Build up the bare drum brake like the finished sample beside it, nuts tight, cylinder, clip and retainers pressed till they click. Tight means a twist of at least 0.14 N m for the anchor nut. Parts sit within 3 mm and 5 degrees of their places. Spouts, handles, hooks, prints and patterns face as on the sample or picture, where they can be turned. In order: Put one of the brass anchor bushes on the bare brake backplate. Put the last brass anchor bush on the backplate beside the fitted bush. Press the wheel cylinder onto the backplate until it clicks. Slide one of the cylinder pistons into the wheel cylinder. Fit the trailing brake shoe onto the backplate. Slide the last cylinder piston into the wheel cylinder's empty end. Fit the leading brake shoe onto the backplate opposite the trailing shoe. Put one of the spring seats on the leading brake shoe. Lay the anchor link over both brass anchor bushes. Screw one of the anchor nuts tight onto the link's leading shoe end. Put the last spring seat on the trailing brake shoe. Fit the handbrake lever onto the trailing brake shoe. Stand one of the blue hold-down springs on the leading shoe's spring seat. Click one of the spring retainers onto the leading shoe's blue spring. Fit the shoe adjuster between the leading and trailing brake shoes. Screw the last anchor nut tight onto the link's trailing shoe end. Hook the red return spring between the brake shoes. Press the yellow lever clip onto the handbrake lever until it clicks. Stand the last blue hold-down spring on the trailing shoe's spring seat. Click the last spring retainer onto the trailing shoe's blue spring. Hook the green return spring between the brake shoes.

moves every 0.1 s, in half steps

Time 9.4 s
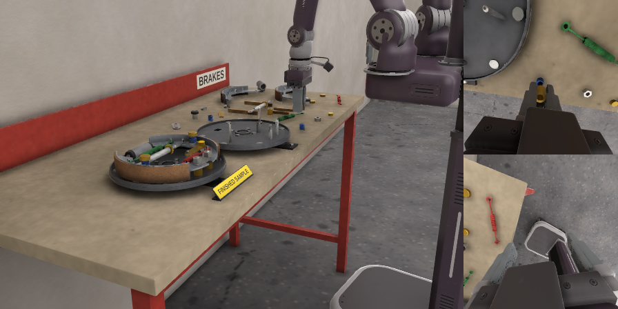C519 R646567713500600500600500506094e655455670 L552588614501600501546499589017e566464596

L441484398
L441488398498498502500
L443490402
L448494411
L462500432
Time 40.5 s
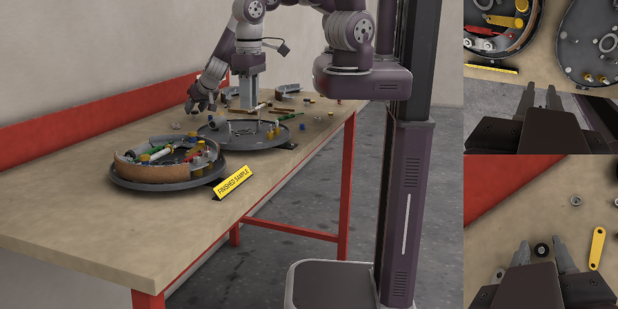C519 R463597661461571559584500554039e526500640 L510566539500600500548500588023e548453557

R502498502500500500461
hold
hold
hold
R504476500
R506456497496502500500
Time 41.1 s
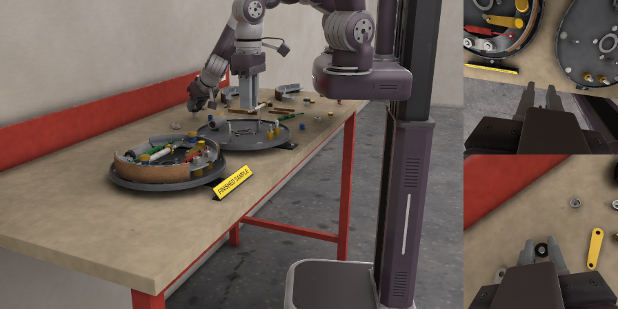C519 R464593660461571559584501554026e527499640 L510567539500600500548500588023e548453557

R517460486483508486500
R531476473467514471500
R536488461455516466500
R539496453449520467500
R541500450444522475500
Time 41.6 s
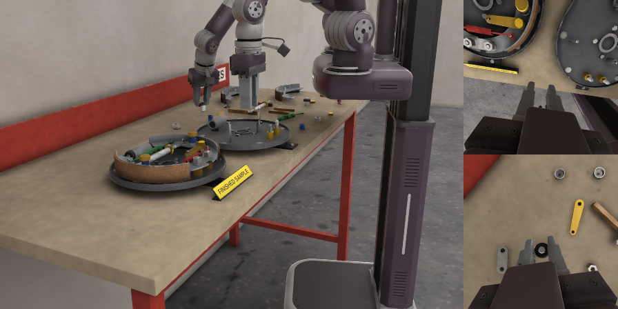C519 R472589651489594532591496542026e527487645 L510567539500600500548500588023e548453557

R541500446444526481500
R541498448443530483500
R537494447445534485500
R537494447445536485500
R537492447445536483500
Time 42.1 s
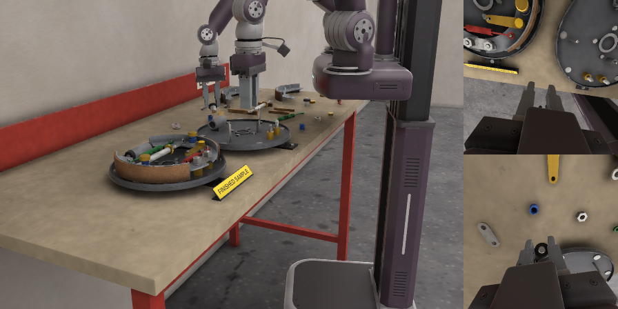C519 R483589636506598482599497513026e528482653 L510567539500600500548500588023e548453557

R535490447447536483500
R535490447447536487500
R535488447445538491500
R533486447448538497500
R525488450461544512500
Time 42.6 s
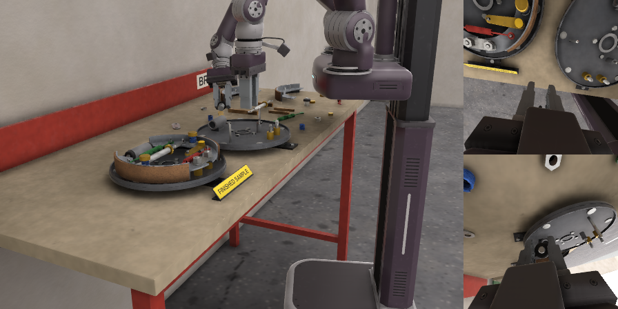C519 R491586620497578438598489481026e530482659 L510566539500600500548500588023e548453557

R520494458476548522500
R519508472488542521500
R516524483494532518500
R509534495499518510500
R502536500
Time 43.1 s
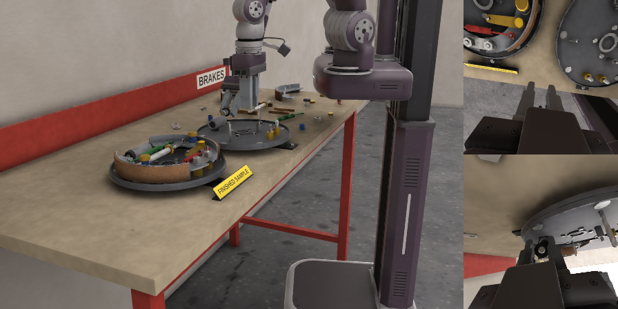C519 R494591614467571437589501454026e539485655 L510566539500600500548500588023e547453557

R502522502
R502506502
hold
hold
R504498500
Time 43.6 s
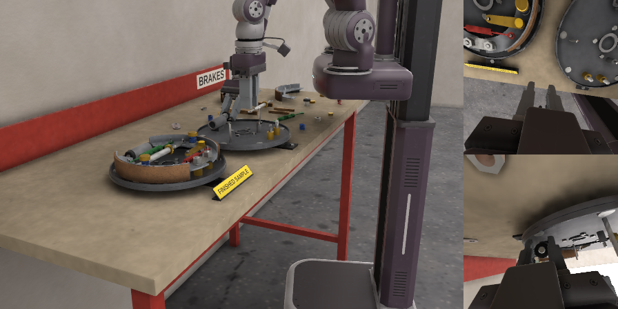C519 R494593614467571437589501454026e538487655 L510566539500600500548500588023e548453557

R504502498500498500500
R507504495
R507504495
R506502497
R502498498
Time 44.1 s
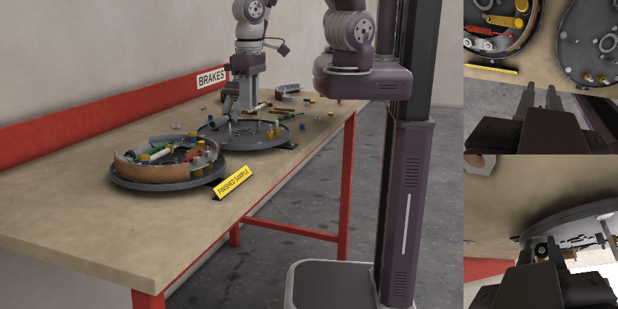C519 R495594613468571437589501455026e538488654 L510567539500600500548500588023e548453557

R500498496
R499498494
R497498492
R497498494
hold
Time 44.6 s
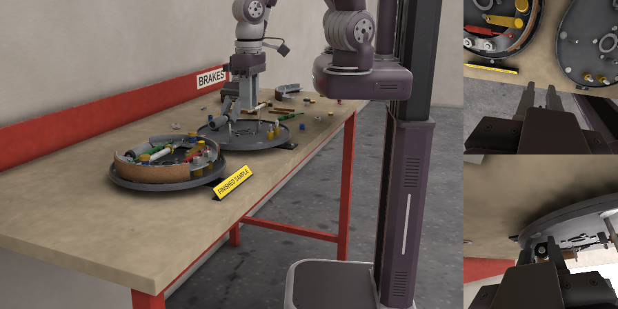C519 R494595612468571437589501455026e537488653 L510566539500600500548500588023e548453557

R502498498500498500500
hold
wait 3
R502498496
R501500494
R499500490
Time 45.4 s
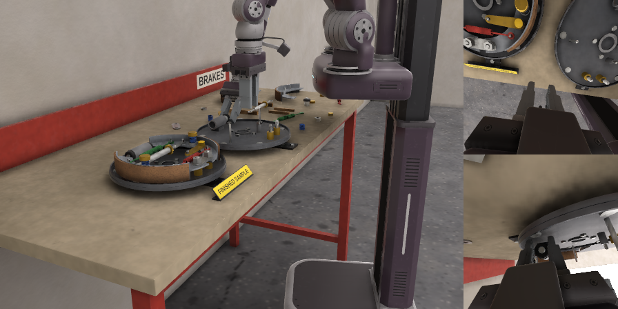C519 R494595611468571438589501455026e537488653 L510566540500600500548500588023e548453557

R499498486
R499498488
R497500486
R497500486
R498498484
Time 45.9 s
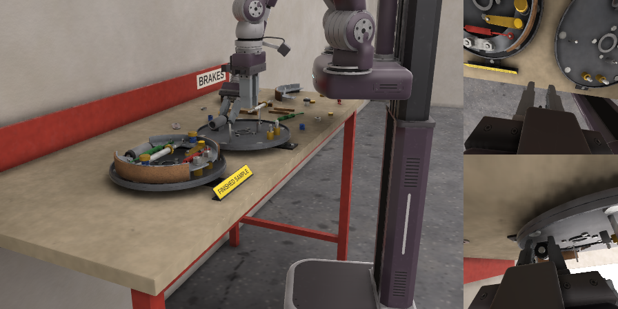C519 R493595610468571438589500455026e537489651 L510566540500600500548500588023e548453557

R496498482
R496498482
R496498482
hold
hold
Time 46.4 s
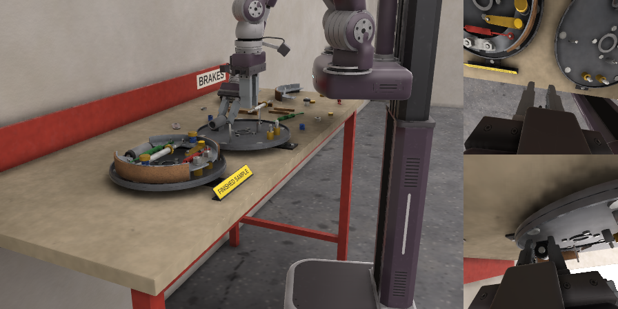C519 R492595608468572438589501455026e537489650 L510566540500600500548500588023e548453557

hold
R501498494498500500510
R502494496498500500506
R502474496
R504456504
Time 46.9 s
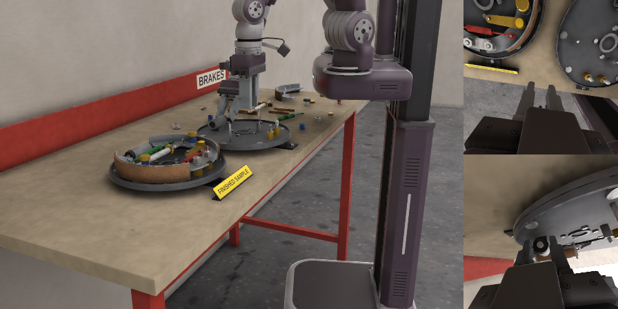C519 R492591607468571437589500455032e538487650 L510567539500600500548500588023e548453557

R502446524498498500500
R499448548498494502500
R496468580498492502500
R496490606496490502508
R495500620500488500500
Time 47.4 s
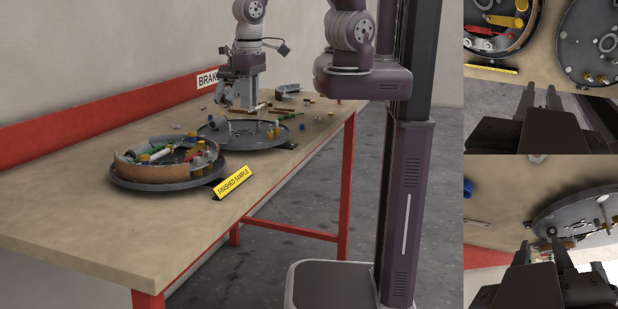C519 R491582627471569434592500461040e539480663 L510567539500600500548500588023e547453557

R496504622506490499500
R496506622508492499500
R498506622512492499500
R498506624516494498500
R496506626522496496500
